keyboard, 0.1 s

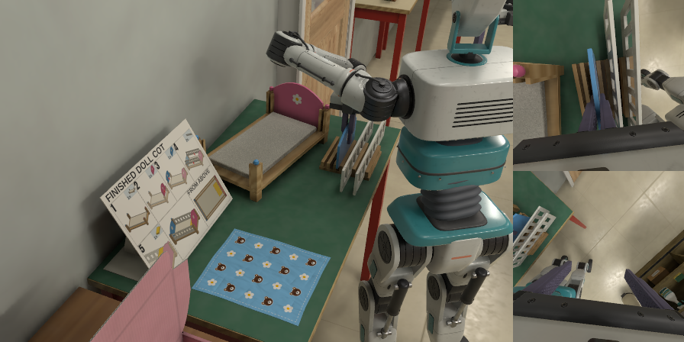R 767 737 1669, 0 100 0, 98 0 18, 128. L 309 1015 1619, 1 100 0, 92 0 -39, 7. Base. Camera 1103, 0 58 82, 100 0 0

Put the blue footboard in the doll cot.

L> r17 s1 x7
